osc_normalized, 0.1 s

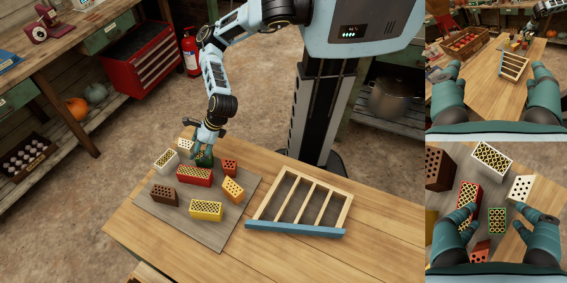R 258 -509 107, -1 -47 -88, -100 2 0, 62, tips 19 -39 131, 19 39 131, -19 39 131, -19 -39 131. L 516 132 341, 8 -93 -36, -99 -4 -12, 112, tips 19 66 131, 19 -66 131, -19 -66 131, -19 66 131. Base. Camera 830 -352 824, -64 -11 -76, -3 99 -13

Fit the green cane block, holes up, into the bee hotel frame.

[-0.008, -0.004, -0.047, 0.000, 0.000, 0.000, -0.11, 0.000, 0.000, 0.000, 0.000, 0.000, 0.000, 0.000, 0.000, 0.000, 0.000, 0.000, 0.000, 0.000, 0.000, 0.000, 0.000, 0.000, 0.000, -1.00, 0.000, 0.000, 0.000, 0.000, 0.000, 0.000, 0.000, 0.000, 0.000, 0.000, 0.000, 0.000, 0.000, 0.000, 0.000]
